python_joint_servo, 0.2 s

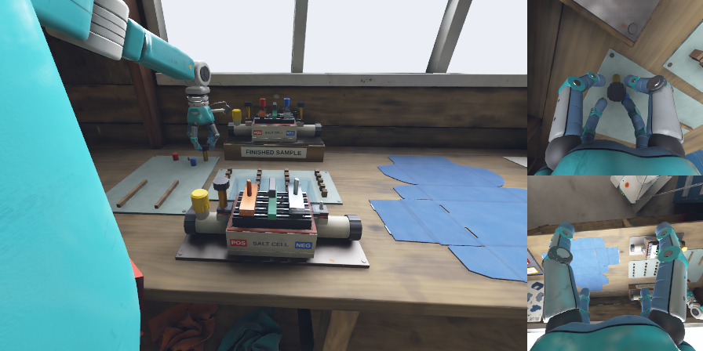R joints 111 17 -52 64 100 -115 -14, 418 29 450, 0 0 -100, 0 100 0, 126, tips 0 -73 123, 72 0 123, 0 72 123, -72 0 123. L joints 42 77 -63 41 -76 71 -86, 387 729 56, 0 0 -100, 57 -82 0, 39, tips 0 26 123, 26 0 123, 0 -27 123, -27 0 123. Torso joints 485. Base. Head 53 28. Camera 132 73 300, 54 70 -47, 79 -61 0
right.servo_j([1.941, 0.302, -0.913, 1.121, 1.754, -2.013, -0.238])
right.gripper.move(0.126)
right.move_thumb(0.000, -0.073, 0.123)
right.move_index(0.072, 0.000, 0.123)
right.move_middle(0.000, 0.072, 0.123)
right.move_ring(-0.072, 0.000, 0.123)
left.servo_j([0.737, 1.350, -1.092, 0.712, -1.323, 1.232, -1.509])
left.gripper.move(0.039)
left.move_thumb(0.000, 0.026, 0.123)
left.move_index(0.026, 0.000, 0.123)
left.move_middle(0.000, -0.027, 0.123)
left.move_ring(-0.027, 0.000, 0.123)
torso.move(0.485)
base.move(0.000, 0.000, 0.000)
head.move(0.917, 0.489)

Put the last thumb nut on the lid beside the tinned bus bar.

left.servo_j([0.733, 1.347, -1.093, 0.710, -1.323, 1.226, -1.511])
left.gripper.move(0.040)
left.move_thumb(0.000, 0.026, 0.122)
left.move_index(0.026, 0.000, 0.122)
left.move_middle(0.000, -0.026, 0.123)
left.move_ring(-0.026, 0.000, 0.123)
